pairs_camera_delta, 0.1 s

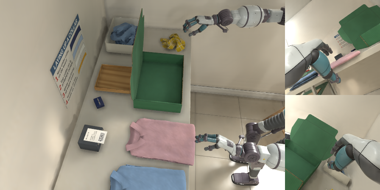R 305 -418 1611, -71 49 51, -69 -36 -62, 35, tips 21 30 153, 30 85 154, 6 86 155. L 339 274 1365, -83 22 52, 54 57 62, 106, tips 21 5 153, 30 -121 155, 6 -122 154. Base. Camera 1290, 0 -60 -80

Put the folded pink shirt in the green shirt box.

R: position x=+0 y=+0 z=+0 grip=+1 thumb thumb_x=+0 thumb_y=+0 thumb_z=+0 index index_x=+0 index_y=+1 index_z=+0 middle middle_x=+0 middle_y=+0 middle_z=+0 | L: position x=+0 y=-1 z=+1 grip=+1 thumb thumb_x=+0 thumb_y=+0 thumb_z=+0 index index_x=+0 index_y=+0 index_z=+0 middle middle_x=+0 middle_y=+0 middle_z=+0 | base forward=+0 left=+0 turn_left=+0.0
